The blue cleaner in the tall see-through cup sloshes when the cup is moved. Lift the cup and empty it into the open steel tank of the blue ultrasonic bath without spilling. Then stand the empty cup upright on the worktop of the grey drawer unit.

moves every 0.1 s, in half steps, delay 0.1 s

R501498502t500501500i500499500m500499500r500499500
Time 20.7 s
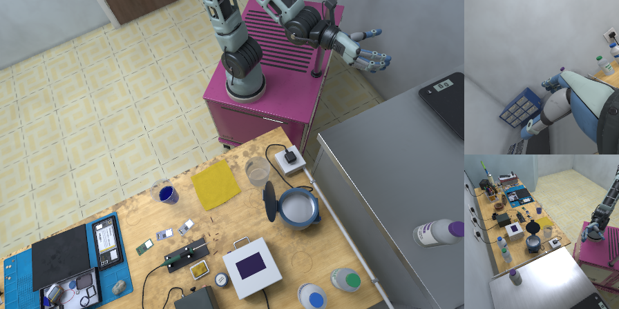C566 R579644381600503497497496400081t513490603i518589604m503590605r489590602l476588586e461603470

R497500497500502500500l500499500
R492500492500504500500
R479502476503512501500
R462504457503522503500l500499501
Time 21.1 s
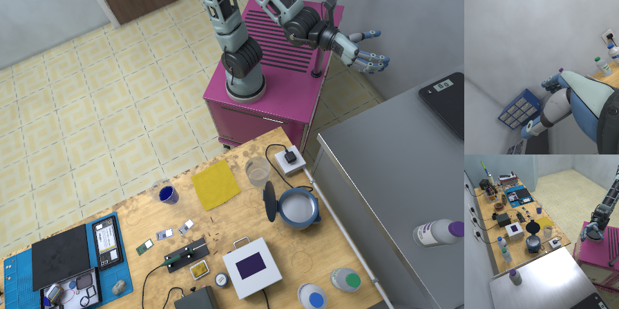C566 R578644379600503494494496400081t513491603i518588604m503589605r489589602l476587586e461603470

R446508445503530503500
R437512438505534502500
R433514435507536501500l500501500
R432516436507536501500
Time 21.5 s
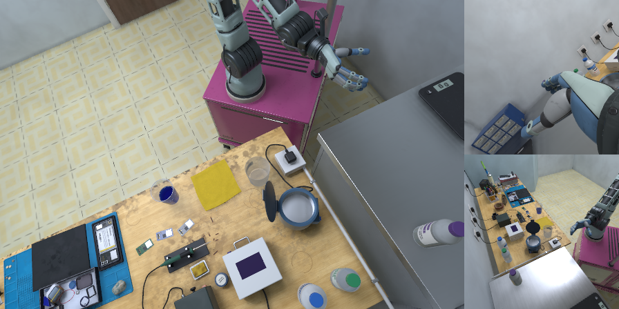C566 R565646365596506472472500404081t513491603i518588604m503589605r489589602l476586587e464603475

R429520439507536501500
R427522440507536501500
R426522444507536501500
R425526445507536501500
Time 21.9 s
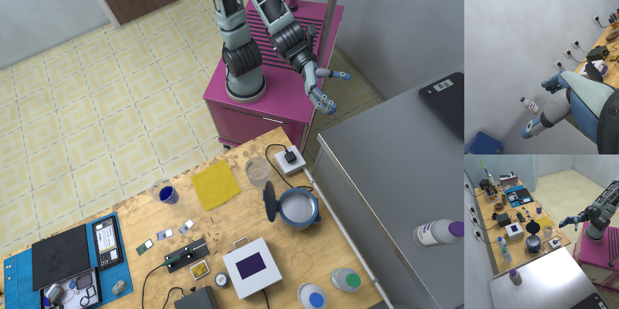C566 R549651351585508448447504415081t513491603i518588604m503589605r489589602l477586587e472603477

R422528448507536501500
R419528452508536499500
R416530455508536499500
R416532460511536500500
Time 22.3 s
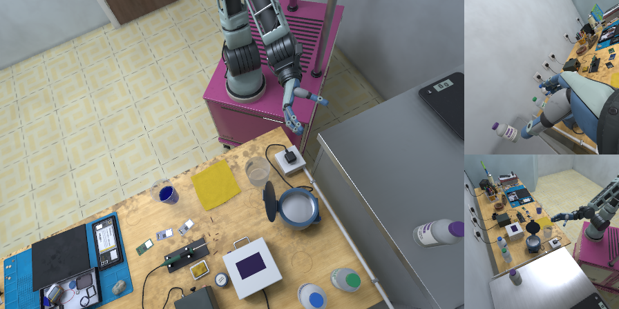C566 R530658339568512428427509433081t513491603i518588604m503589605r489589602l477586587e479602474

R414534465511536500500
R411536470511536500500
R412536476512534502500
R412536483512534502500
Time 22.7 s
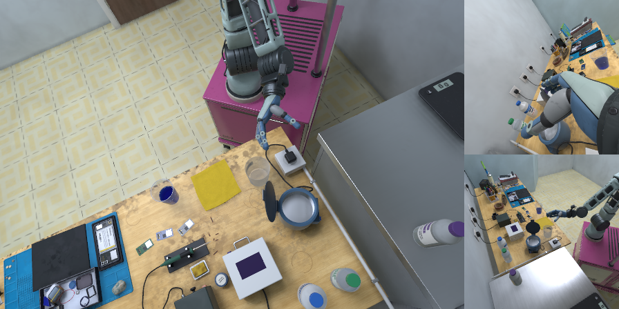C566 R510666331547519414412514455081t513491603i518588604m503589605r489589602l477586587e483600468

R410538488513534499500
R411542494513534499500
R409542500513534501500
R412544502513532501500
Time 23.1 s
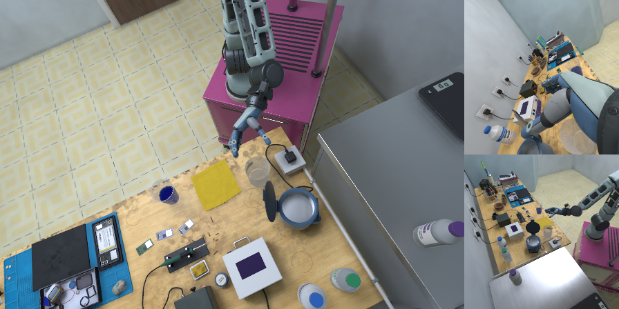C566 R489675329524527407403517481081t513491603i518588604m503589605r489589602l476586587e485600461

R412546507513534501500
R415546510516532502500
R413548511516532502500
R414550512514532503500
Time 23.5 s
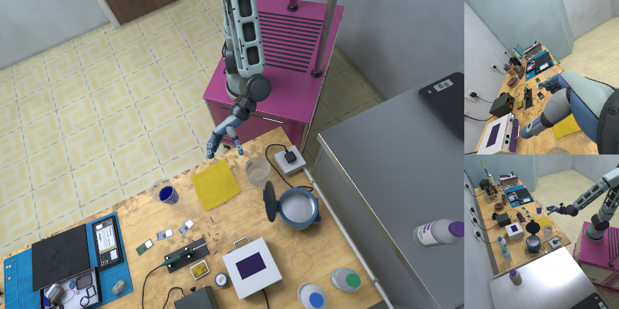C566 R469686330500538408402517507081t513491603i518588604m503589605r489589602l476586587e485599453

R418554511516532502500
R420556510516532502500
R419558508517532504500
R422560505517532504500
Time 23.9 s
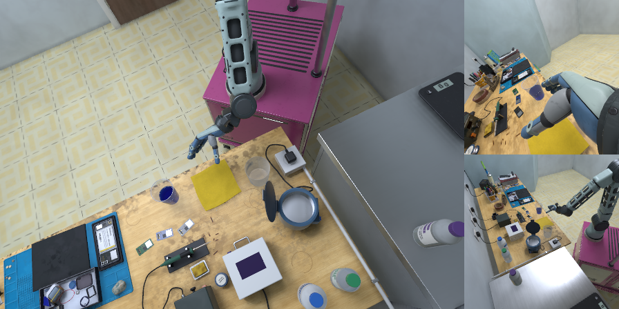C566 R449699333478549416406513532081t513491603i518588604m503589605r489589602l476586587e483600439

R423562498517532504500
R425566493517530504500
R435560486515526505500
R449550482513524505500e490534409
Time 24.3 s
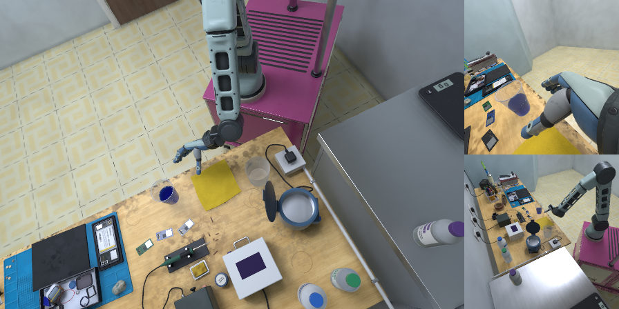C566 R432714332459558430416505554081t513491603i518588604m503589605r489589602l476586587e479604418

R470534485508516503500
R486518488503508503500
R493506494501504502500
hold
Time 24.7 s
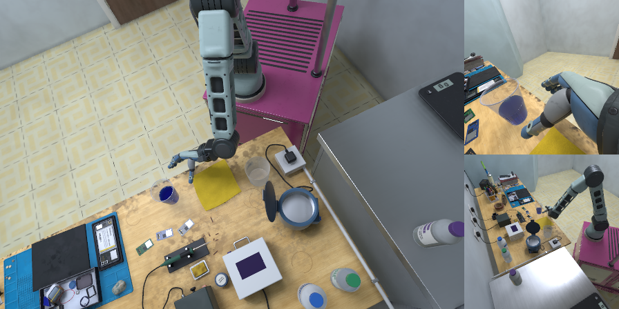C566 R425721329450560438422500562081t513491603i518588604m503589605r489589602l476586587e477610404

hold
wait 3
R503496503
hold
R501496502
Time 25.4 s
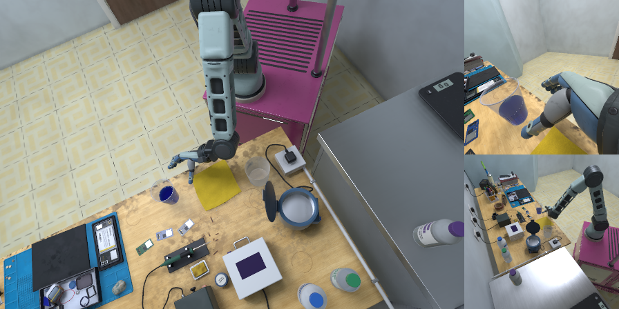C566 R425721329450560438422500563081t513491603i518588604m503589605r489589602l476586587e477610403

hold
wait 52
R497502497
R491506489
R479514476
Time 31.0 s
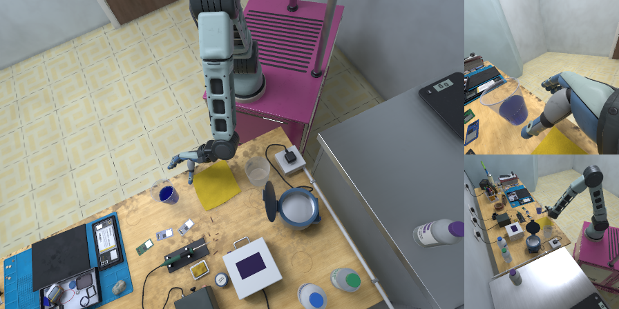C566 R425721328450560438422500563081t513491603i518588604m503589605r489589602l476586587e477610403

R470522465502502499500
R465524458
R465520458
R469516463
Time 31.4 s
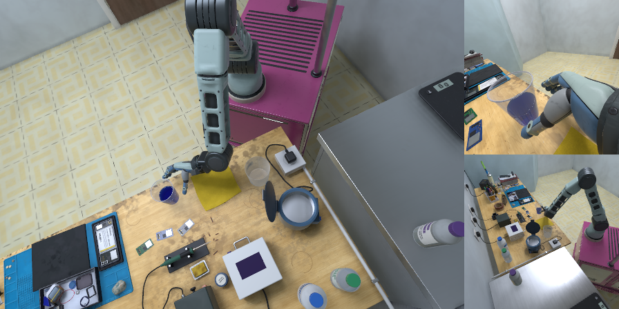C566 R418726320450561439423500563081t513491603i518588604m503589605r489589602l476586587e474615394

R475510472
R484504483
R492502492
hold
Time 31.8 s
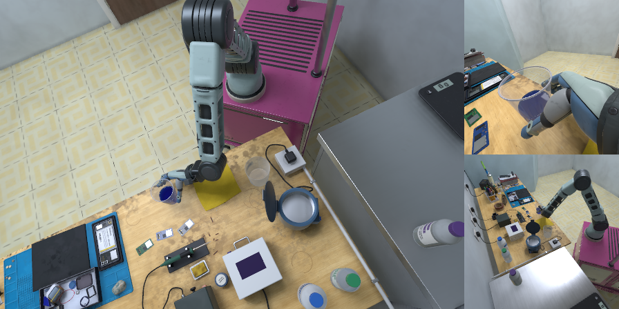C566 R413729314450561439423500563081t513491603i518588604m503589605r489589602l476586587e472618388

R500498500
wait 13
Rt500509501i500492501m500495500r500495500l500496502
hold
Rt500508501i500493501m500495500r500495500l500496502
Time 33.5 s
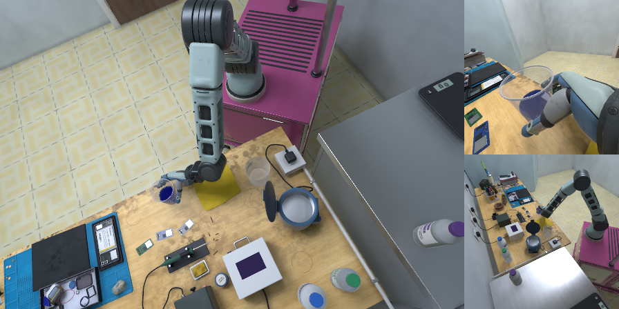C566 R413729314450561439422500563077t513495604i518583605m503586605r490586602l477583588e472619388

Rt500506500i500495500m500495500r500495500l500495502
Rt500506500i500495500m500495500r500495500l500495502
Ri500496500m500495500r500495500l500495502
Rt500499500i500501500m500495500r500495500l500495501
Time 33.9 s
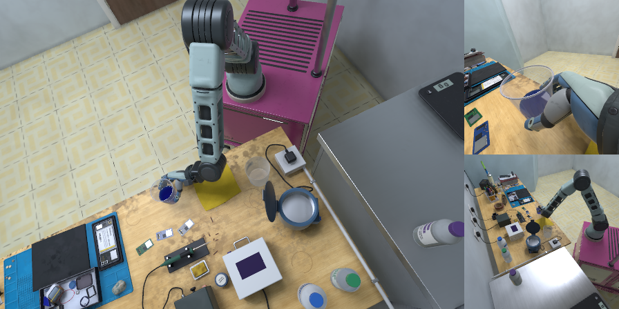C566 R413729314450561439422500563064t513502604i518577605m503580605r490580602l477576591e472619388

Ri500501500m500495500r500495500l500496500
Rm500495500r500495500l500497500
Rm500495500r500495500l500497499
Rm500498500r500495500l500496500
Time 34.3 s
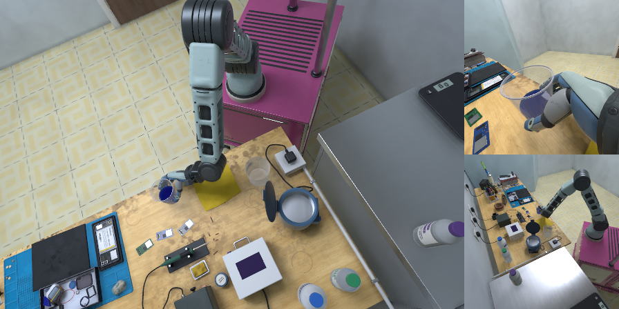C566 R413729314450561439423500563063t513501604i518578605m503574605r490574602l477571592e472619388

Rt500508501i500496501r500498500l500502500
Rt501516500i500493500m500498499
Rt501521499i500490500m500495499l500504500
R501494502t501518499
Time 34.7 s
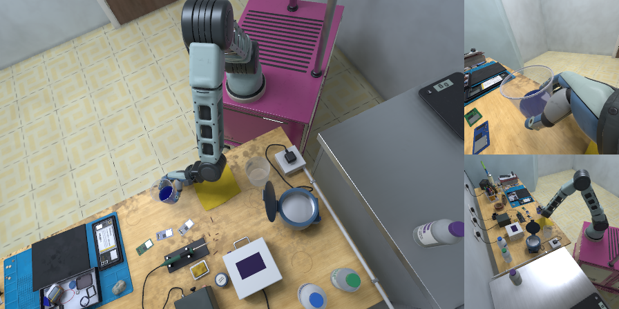C566 R413729314450561439422500563059t513504605i518576605m503574605r490571602l477572592e472619388

R501490502t501518499i500489500m500492500r500498500l500499500
R501480502i500488500m500491500l500498500
R501466502
R501454502
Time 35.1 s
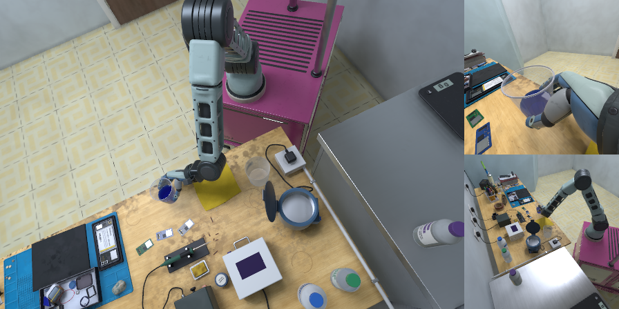C566 R413726314450561439422500563056t512506605i518575605m503573605r490570602l477571592e472618389

R501450502
R501456502
R501472502
R502486499
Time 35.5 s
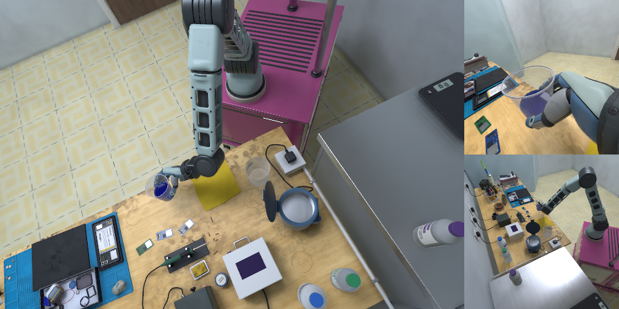C566 R413717314450561439423500563056t512505605i518574605m503572606r490569602l477571592e473614396

hold
hold
hold
R502494504
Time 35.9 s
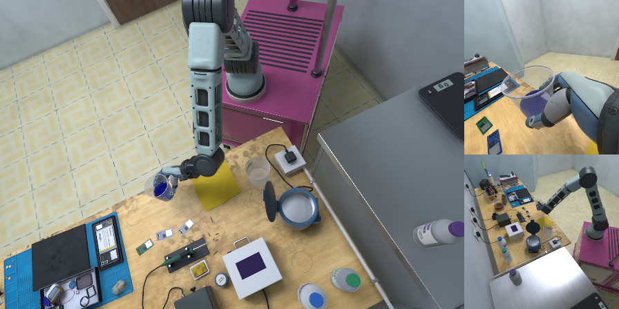C566 R413716314450561439423500563056t512505605i518574605m503572606r490569602l477571592e473614396

R503488503
R510476502
R517464504500498500500
R529448512500496500500
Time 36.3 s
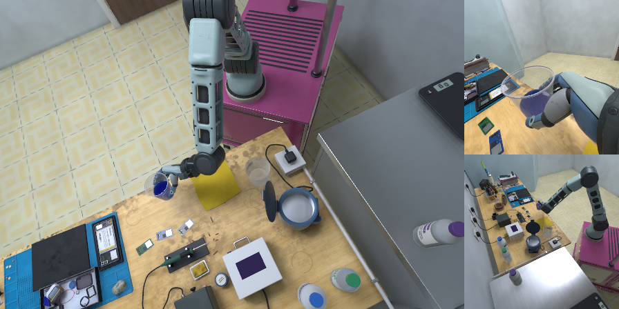C566 R414713314450561439422500563056t512505605i518574605m503572606r490569602l477571592e473613398

R541436520
R557432528500496500500
R569434534
R576438537501496502500
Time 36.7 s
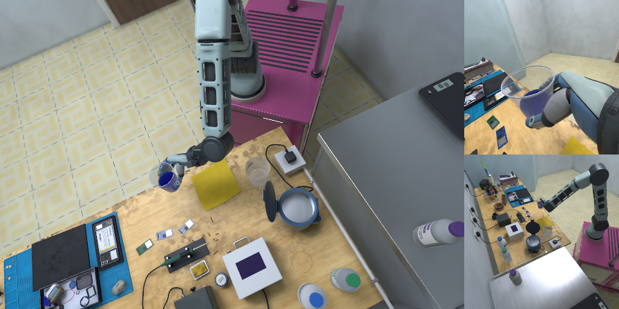C566 R425700319452561437420500561056t512505605i518574605m503572606r490569602l477571592e477607410

R580442536501496502500
R584450534500496500500
R588452532500496500500
R592454528
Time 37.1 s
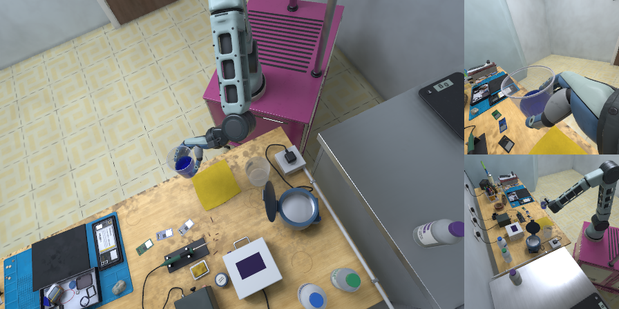C566 R443688326454561436419499558056t512505605i518574605m503572606r490569602l477571592e482602425

R592460522500498500500
R596462516500496500500
R596466512500496500500
R600468505500496500500
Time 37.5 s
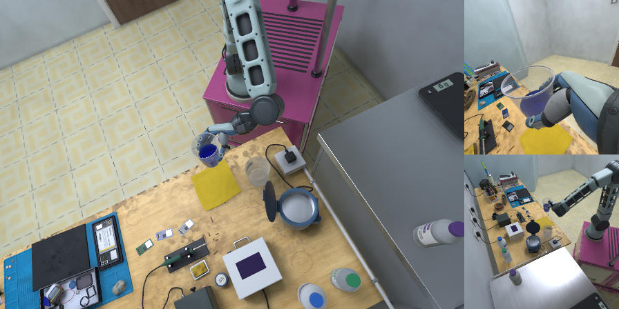C566 R463680330455561435417499556056t512505605i518574605m503572606r490569602l477571592e486601434

R599472497
R600476490499498498500
R598482485498496494500
R598486476496496491500
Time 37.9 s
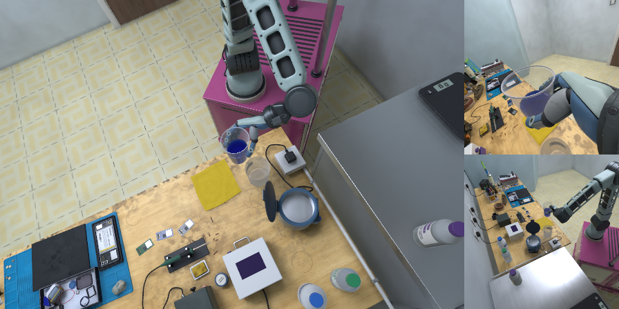C566 R485675329457562434416500554056t512505605i518574605m503572606r490569602l477571592e489601432

R597488468495498489500
R595496462495498489500
R592502457495496487500
R587508450496496484500
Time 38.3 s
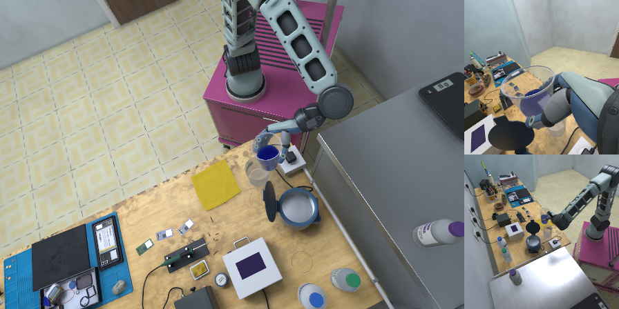C566 R507673321464563431415509553056t512505605i518574605m503572606r490569602l477571592e493603423

R582512448493498483500
R579522445492498482500
R578530443492496482500
R570540444491496480500
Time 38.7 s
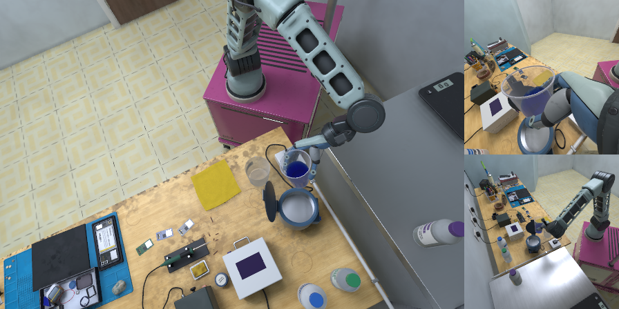C566 R525678309473564428416522550056t512505605i518574605m503572606r490569602l477571592e499608409

R566550446491498478500
R560558451492498477500
R551564461492498477500
R537562474491498480500
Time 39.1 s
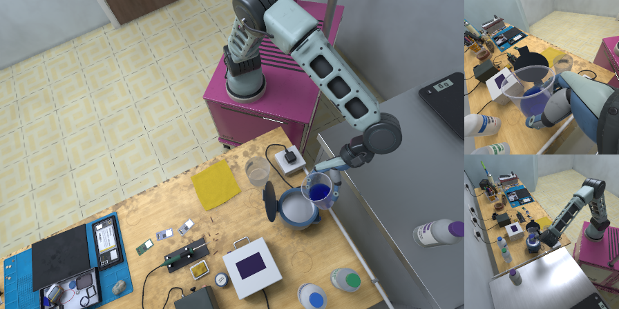C566 R540690297484563424421538548056t512505605i518574605m503572606r490569602l477571592e505616396

R528558484492498482500
R518544492495500487500
R512532497496500491500
R507518501
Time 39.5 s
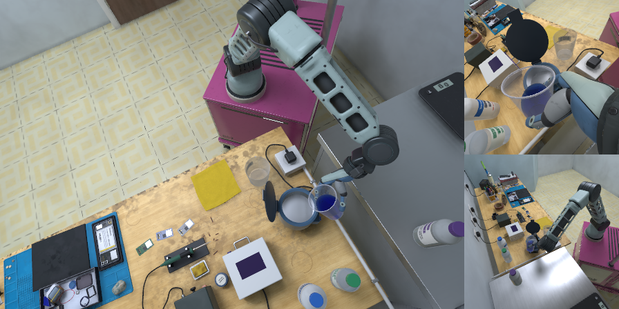C566 R546702293492560421426550545056t512505605i518574605m503572606r490569602l477571592e507620390

R501506502498500496500
hold
R499496503
hold
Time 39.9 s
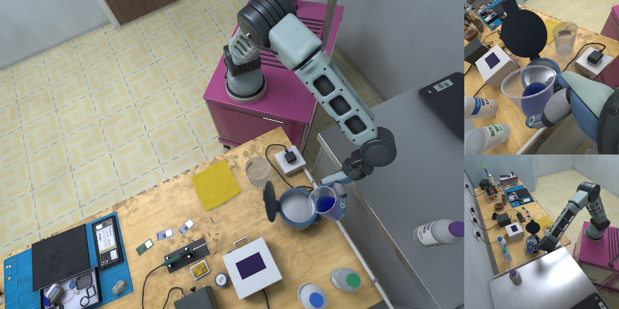C566 R546704293493560420427552545056t512505605i518574605m503572606r490569602l477571592e507620389

hold
hold
hold
hold
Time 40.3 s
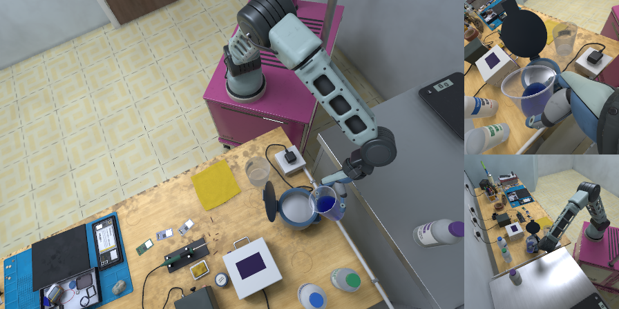C566 R546704293493560420427552545056t512505605i518574605m503572606r490569602l477571592e507620389

R499496503
hold
hold
R499498503499500498500
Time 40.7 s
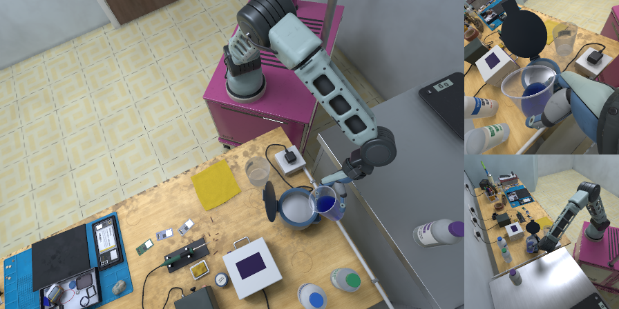C566 R546704293493560420427552545056t512505605i518574605m503572606r490569602l477571592e507620389

R499498503498500496500
R499498503496498491500
R499498503496498484500
R497496503493500479500i499490500m501493499
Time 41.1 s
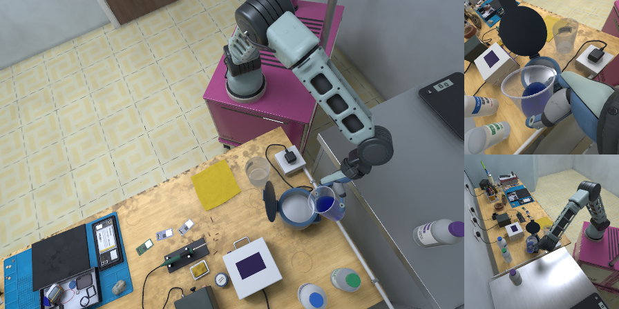C566 R546704293497559419429556543056t512505605i518574605m503572606r490569602l477571592e506619390

R497496503492500475500
R498496505492500475500
R496496502491500478500t501519498i500490500m500494499r500499500l500499500
R497496503491500480500
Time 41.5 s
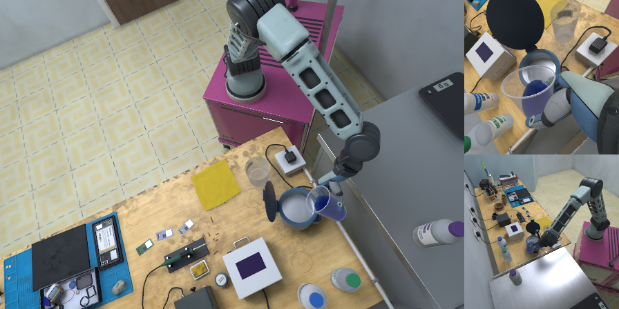C566 R546704293507553416441570540056t513506605i517574605m504573606r490569602l477571592e501616394

R495496504494500481500
R495494504495498483500
R497494503496500484500t501519498r500498500
R499496503494500485500
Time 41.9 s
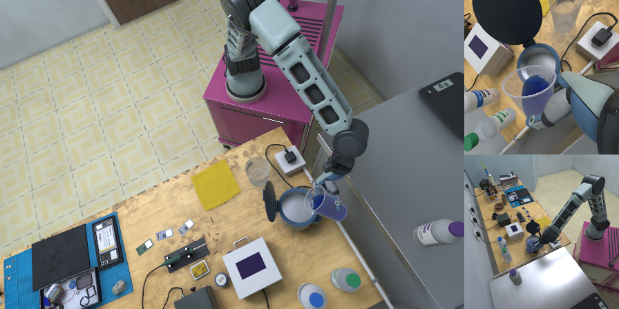C566 R545704293514548413451580536055t513506605i518575605m503573605r490569602l477570592e497614397

R499496503494500485500
R497496503496500484500
R497494503496500484500
R497494503494498485500
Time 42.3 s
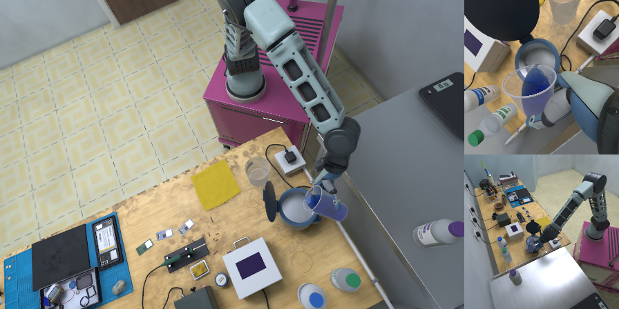C566 R545703293519542411461586533055t513506605i518575605m503573605r489568602l477570592e495612400

R495496504494500485500
R495494504494500485500
R497496503496500484500
R497496503496500484500
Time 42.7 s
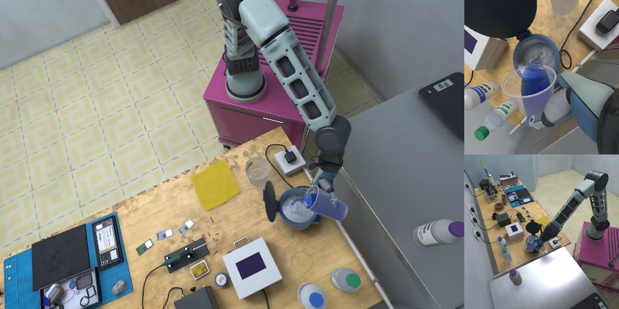C566 R545702293524536410471591529055t513506605i518575605m503573605r489568602l477570592e492610403

R495494504494500485500
R495494504494500485500
R495494504494500485500
R495496504496500486500
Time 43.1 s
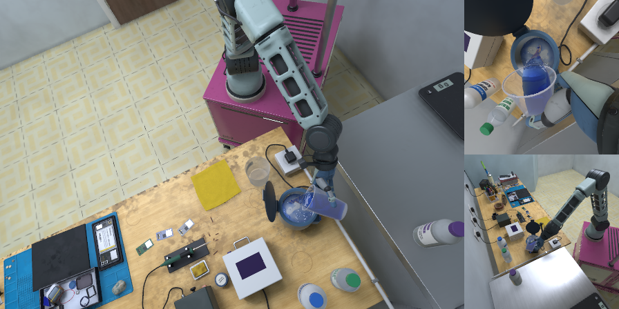C566 R544702293527529408482595525055t513506605i518575605m503573605r489568602l477570592e490609405

R495496504496498486500
R495496504494498485500
R495494504494500485500
R495494504493500483500
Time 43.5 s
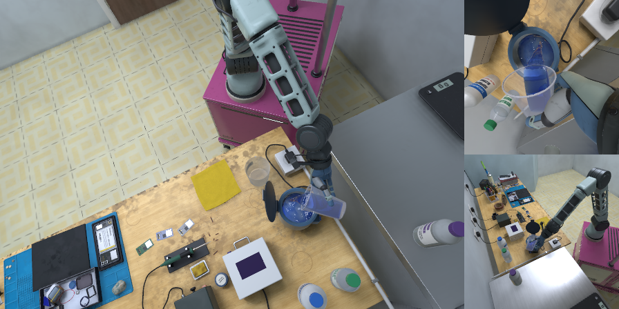C566 R543701294530522407492597521055t513506605i518575605m503573605r489568602l477570592e489608407

R493496503494500481500
R492496506492500477500
R490494507492500475500
R490494507492500475500
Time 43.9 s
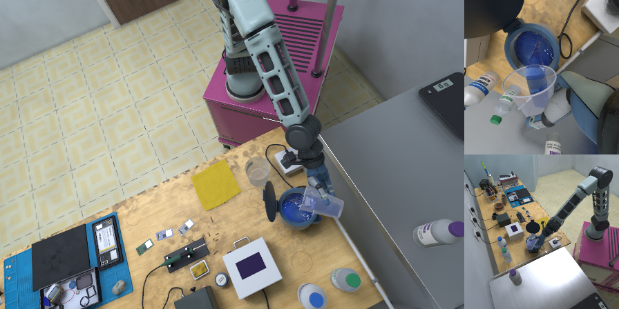C566 R541700294533512406508598516055t513506605i518575605m503573605r489568602l477570592e488607410

R487496505492500475500
R490496507491500478500
R490496507492500482500
R493496505495500487500
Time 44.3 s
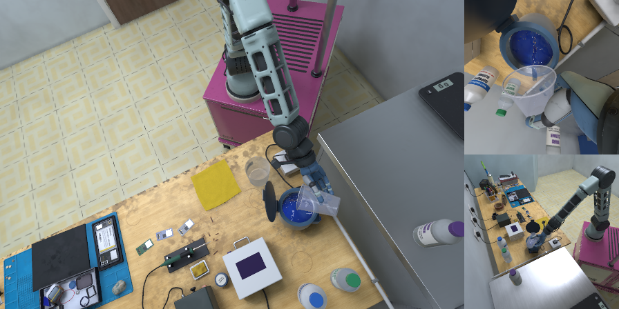C566 R539699295534501406525596510055t513506605i518575605m503573605r489568602l477570592e490606413

R494496502497500493500
R501496502498500496500
R501498502
R501498502
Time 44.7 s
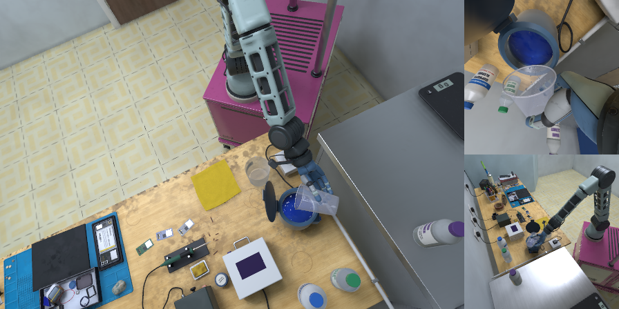C566 R538699295534497406530595508055t513506605i518575605m503573605r489568602l477570592e490606413

hold
hold
hold
hold
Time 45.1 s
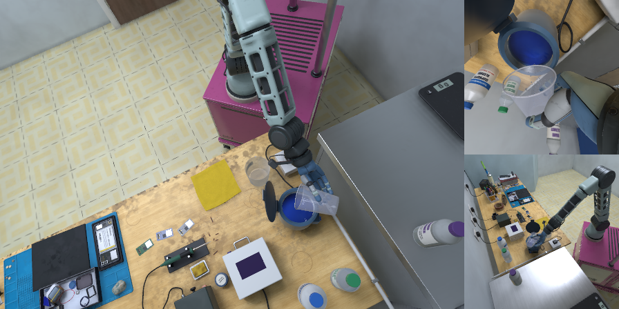C566 R538699295534497406530595508055t513506605i518575605m503573605r489568602l477570592e490606413

hold
hold
hold
hold
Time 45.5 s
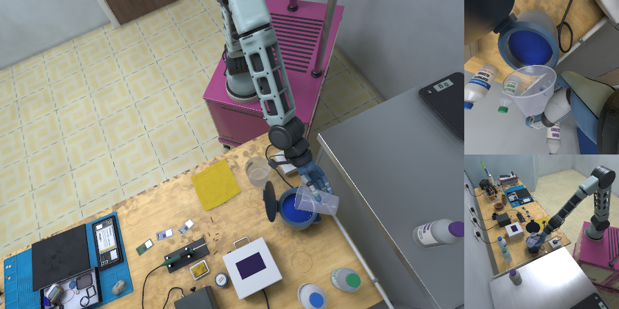C566 R538699295534497406530595508055t513506605i518575605m503573605r489568602l477570592e490606413

hold
R501498502501500502500
R501496502501500508500
R501492502505500517500
